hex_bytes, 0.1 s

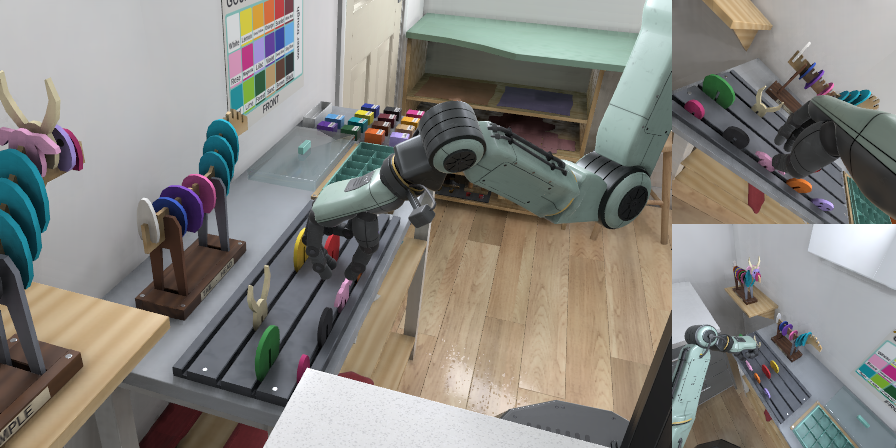R 21 507 758, -3 99 12, -96 -6 28, 15, tips 19 39 149, 31 73 150, 8 73 150, -13 48 79. Base. Camera 580, 2 50 87, 100 -3 0

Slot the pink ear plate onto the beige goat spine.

8107ED8888097FB829DC7800800800800800800800800800800800800800800800
